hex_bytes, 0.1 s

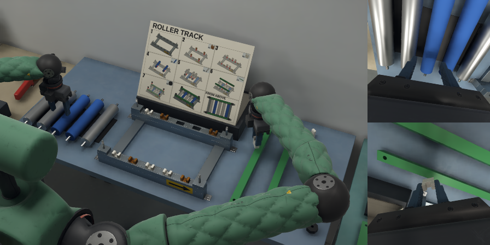R 250 1237 1195, 1 100 0, 16 0 -99, 29. L -488 1235 1356, 0 100 0, 91 0 -43, 57. Base. Camera 1322, -1 69 72, 100 1 0

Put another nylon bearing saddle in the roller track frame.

6ED8127DE7FA802720FFA8008008008008008007B8800800800
